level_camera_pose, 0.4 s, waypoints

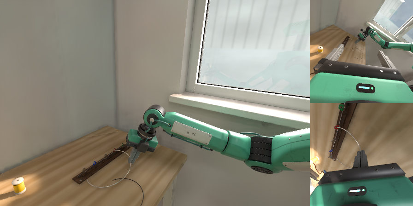R -71 402 519, -39 92 0, 90 38 22, 1. L -312 173 167, 53 16 84, 82 -34 -45, 110. Camera 435, 2 30 95, 100 -5 0
R482600380461592500590538522001 L422543292553516584582466455110

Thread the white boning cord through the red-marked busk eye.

R481600381460592498588539527000 L422543292553515584582466454110
